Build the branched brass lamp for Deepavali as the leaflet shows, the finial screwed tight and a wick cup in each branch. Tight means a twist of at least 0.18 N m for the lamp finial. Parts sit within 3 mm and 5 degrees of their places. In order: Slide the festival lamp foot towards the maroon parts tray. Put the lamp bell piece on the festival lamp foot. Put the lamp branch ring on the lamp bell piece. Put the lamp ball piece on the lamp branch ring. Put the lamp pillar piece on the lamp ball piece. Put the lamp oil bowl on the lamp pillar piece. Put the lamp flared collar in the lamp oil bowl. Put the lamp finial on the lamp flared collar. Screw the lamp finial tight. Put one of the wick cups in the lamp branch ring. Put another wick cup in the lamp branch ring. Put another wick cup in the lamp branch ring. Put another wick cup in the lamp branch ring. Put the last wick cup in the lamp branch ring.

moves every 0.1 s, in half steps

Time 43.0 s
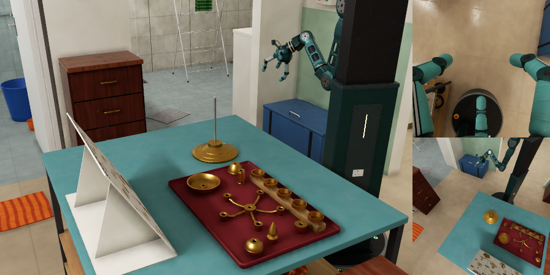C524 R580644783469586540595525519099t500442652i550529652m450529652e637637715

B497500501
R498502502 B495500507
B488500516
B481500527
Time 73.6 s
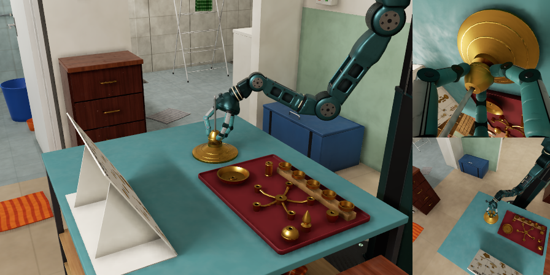C524 R502654598465587466591523466039t500471651i521512649m473515652e601629604

Rt499524489i477489490m530479481
Rt499524489i477489490m530478481
R500498502500500500500t499524489i478489490m530478481
Ri478489490m530478480
Ri478489490m530478480
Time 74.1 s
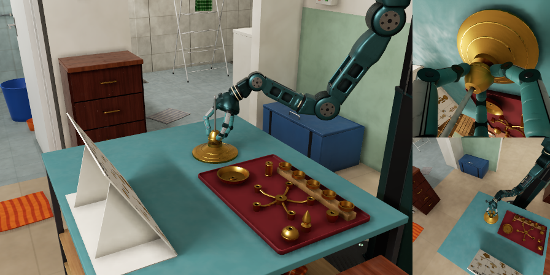C524 R502654598466588467591523467039t500472651i521512650m473515652e601629604

Rt499524488i478489490m530478480
Rt499523489i479490491m530480481
R500500500t500512496i490495497m515489493
Rt500499500i499500500m500500501
Ri501500500m499500500
R500500500t500498500i501501500m499501500
Ri501501500m498501500
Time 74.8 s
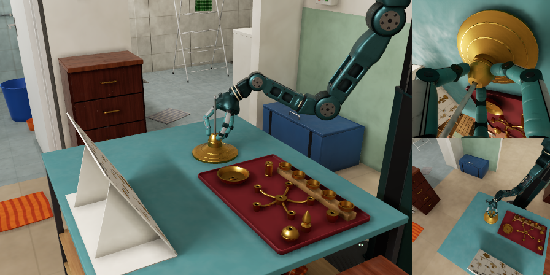C524 R502654598465587466591523466042t500470651i523513650m473516652e601629604

Rt500496500i502501500m497502500
Rt500493500i509505501m494503500
Rt500493501i512507502
Ri509505502
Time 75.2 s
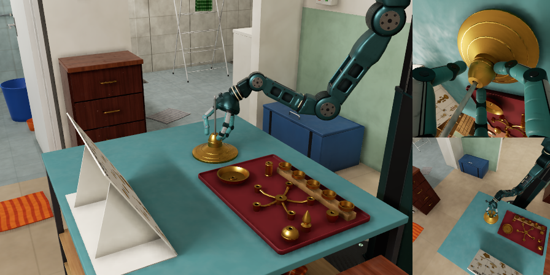C524 R502654598465587466591523466055t500464652i530517651m468519652e601629604

hold
Rt500499500
Rt500499500
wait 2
R512480510498500500500
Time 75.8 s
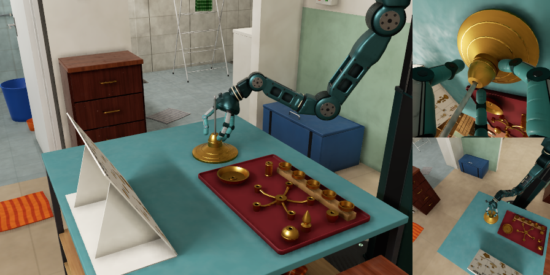C524 R502654598465587466591523466062t500461653i534520652m466519652e601629604

R523460519t500499500i501501500m499501500
R533450521500500500500
R538454511504498499500t500499500
R551466491508494497500
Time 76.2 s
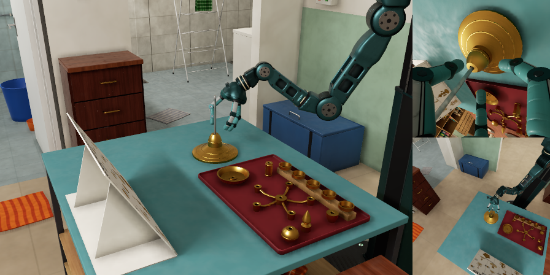C524 R510645601465588467591524467064t500460653i535520652m465520652e603630606

R562482467512490496500
R565498432515484494500
R563506402519480491500
R554510385519480491500
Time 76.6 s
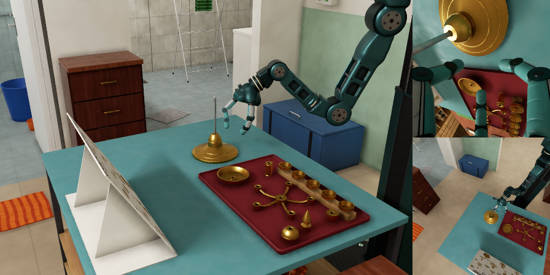C524 R523644586472592474595523481064t500460653i535520652m465520652e609632600

R547512380519480491500
R543514377517480490500
R541514375517478490500
R539514377517478490500
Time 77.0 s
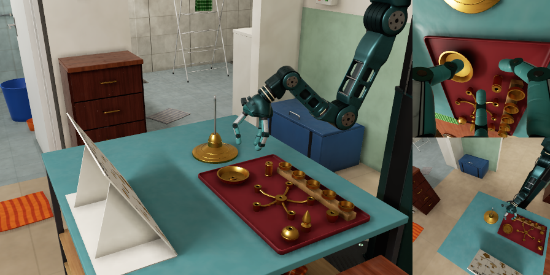C524 R532647561482597483598518498064t500460653i535520652m465520652e611632590

R537514377517478490500
R537516375515480490500
R537516375512480488500
R537518377512478488500
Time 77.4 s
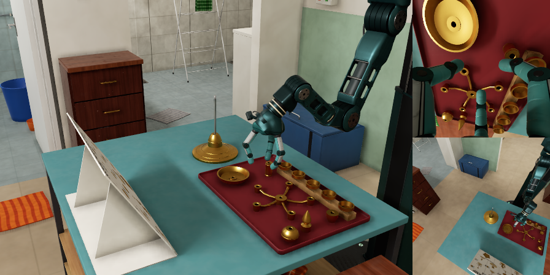C524 R540651535491599492599510514064t500460653i535520652m465520652e608629578

R536520384512480488500
R530522403511482490500
R525522422507486493500
R518524441505490495500
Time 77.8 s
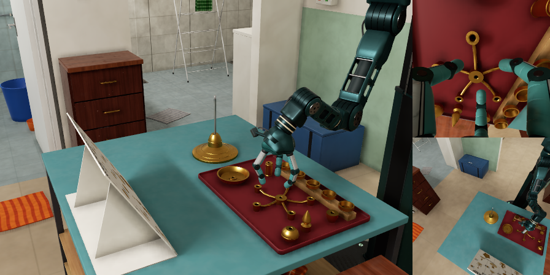C524 R546655516498600499597502526064t500460653i535520652m465520652e606624566

R514524456503492495500
R507516477
R501506492
hold
hold
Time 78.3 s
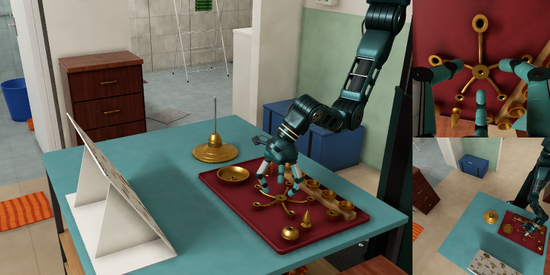C524 R547658512500600500596500528064t500460653i535520652m465520652e606622563

R500518500
R498534500
R498542500
R498536500
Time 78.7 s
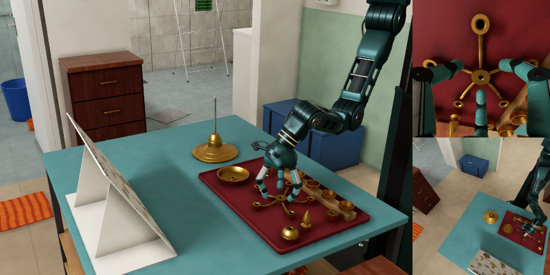C524 R547664512500600500596500528064t500460653i535520652m465520652e607623564

R500524500
hold
hold
Rt500503500i498499500m502499500
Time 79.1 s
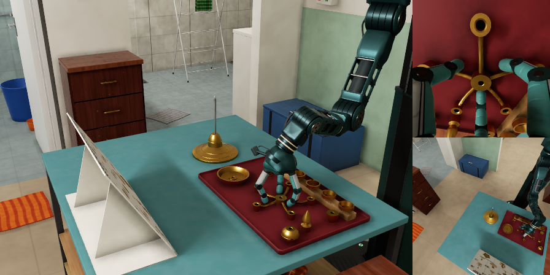C524 R547667512500600500596500528064t500460653i535520652m465520652e607623564

Rt500505500i496498500m504498500
Rt500505500
Rt500505500i496498500m504498500
Rt500505500i496498500m504498500
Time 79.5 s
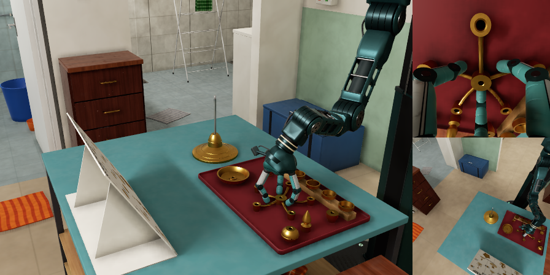C524 R547667512500600500596500528054t500466653i531518652m469518652e607623564

Rt500505500i496498500m504498500
Rt500505500i496498500m504498500
Rt500505500i496498500m499500500
R500500502t500505500i496498500
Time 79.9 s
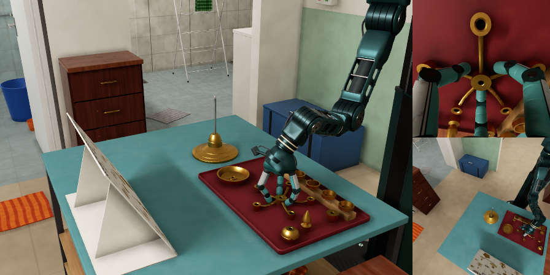C524 R547667512500600500596500528045t500473652i527515652m471517652e607623564

Rt500505500i496498500
Rt500505500i496498500
Rt500505500i496498500
Rt500505500i496498500
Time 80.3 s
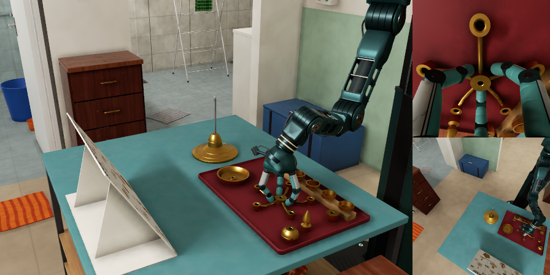C524 R547667512500600500596500528038t500479652i522513652m470517652e607623564

Rt500505500i496498500
Rt500505500i496498500
Rt500505500i496498500
Rt500505500i496498500
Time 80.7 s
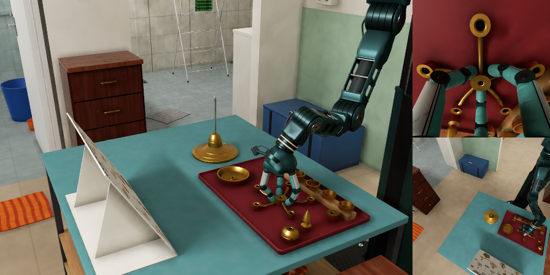C524 R547666512500600500596500528032t500484653i518510652m470517652e607623564

Rt500500499i496498500
Rt500499499i496498500
Ri496498500
Ri496498500
Ri496497500
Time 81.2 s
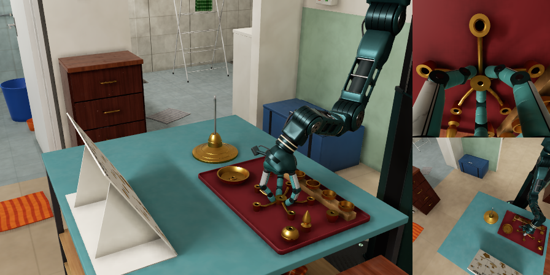C524 R547666512500600500596500528029t500482652i513508653m470517652e607623564

Ri495497500
Ri498499499m501499500
Rt500510496i487493492m513492496
Rt500519490i476486483m525485489
R500500498i477487483
Rm524486489
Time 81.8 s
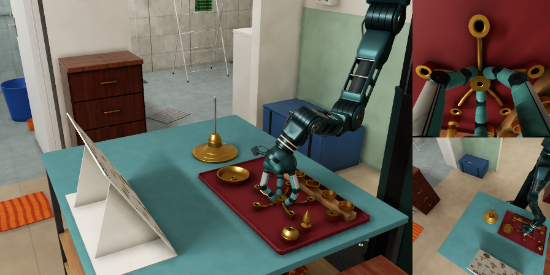C524 R547667512500600500596500528023t500485651i511506652m471516652e607623565

Ri478487484m525486488
Rt500517491m526485488
Rt500517490i477487483m526485487
Rt500518490m527485487
Ri476487483
Ri476486482m528484486
R500496500t500519489i475486481m529484485
Ri475486481
Rt500520488i474486480m530483484
hold
Ri473485480m531483483
R500486500t500521487i473485479m532482482
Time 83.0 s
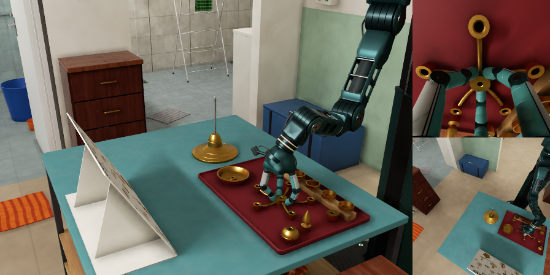C524 R547667512500600500596500528023t500486651i510506651m472516652e607623564

R500464500i473485479m532482482
R497448507500502500500
R489440520500508500500
R477440538500516500500
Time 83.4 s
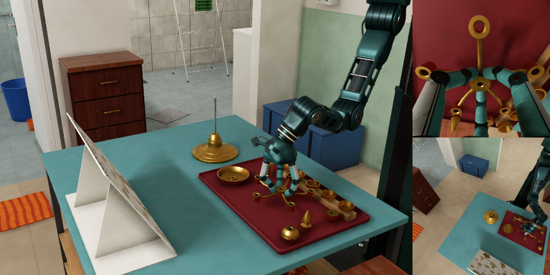C524 R546658513500600500597500526023t500486651i510506651m471516652e606622564

R464436558500524500500
R455436577500532500500
R446434591500538500500
R443434597500540500500t500520488i473486480m533482482
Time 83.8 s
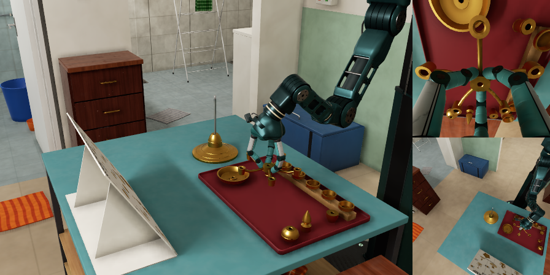C524 R537645528500600499600501505023t500486651i510506651m471516652e599620566

R442434599500542500500i473486480m533482482
R444436599500542500500i473486480m533482482
R444438599502542500500i473486480m533482482
R446436599502542500500i473486480m533482482
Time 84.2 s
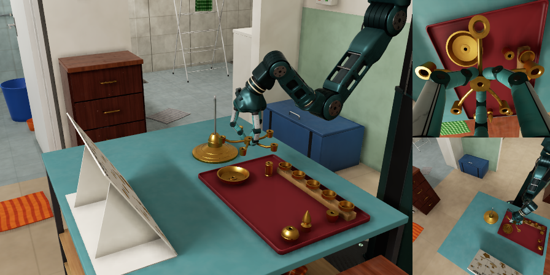C524 R525632548499600499597500475023t500486651i510506651m472516652e589615571

R446436601500540500500i473486480m533482481
R448436602500540500500i473486480m533482481
R450438604500540500500i473486480m533482481
R450438604502540500500i473487480m533482481
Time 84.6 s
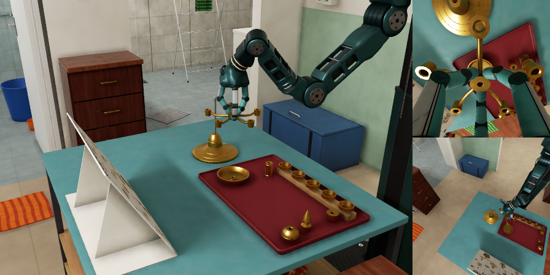C524 R515620569499600499586500448023t500486651i510506651m472516652e577606577

R452440604502540500500i473487480m533482481
R455446597500538500500i473487480m533482481
R464460588500534502500i473487480m533482481
R472476573500528502500i473487480m533482481
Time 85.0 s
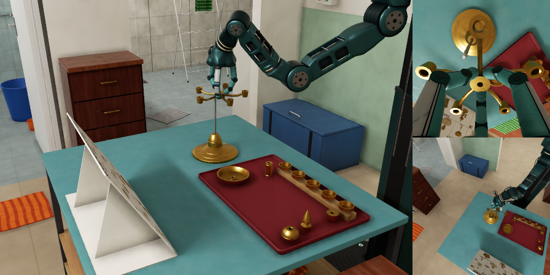C524 R505609590500600500569500427023t500486651i510506651m472516652e567595586

R480494557500522500500i473487480m533482481
R487502538500516500500i473487480m533483481
R496504517i473487480m533483481
Ri473487481m533483481
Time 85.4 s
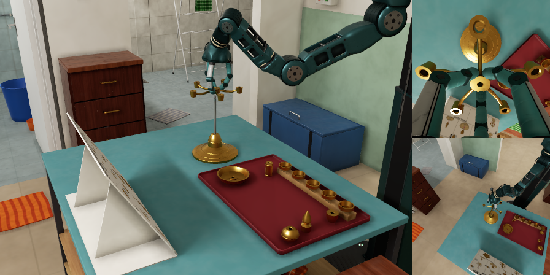C524 R502609599500600500560500420023t500486651i510506651m472516652e565593591

Ri473487481m533483481
Ri473487481m533483481
R500498500i473488481m533483481
R500500500i473488481m533483481
